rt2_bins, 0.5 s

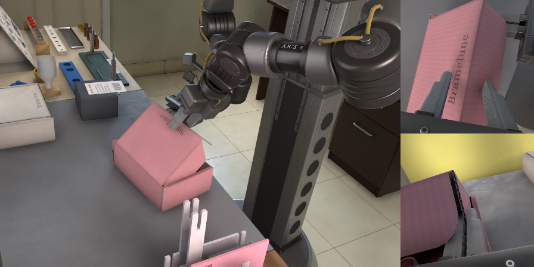R 399 -90 101, 99 -4 -14, -5 -100 -5, 2. L 400 26 161, 14 -48 -87, -99 1 -17, 41. Base. Camera 961 670 668, -59 -61 -53, -76 64 10

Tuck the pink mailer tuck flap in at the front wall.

0 128 128 128 128 128 128 255 128 129 129 127 142 128 141 128 128 128
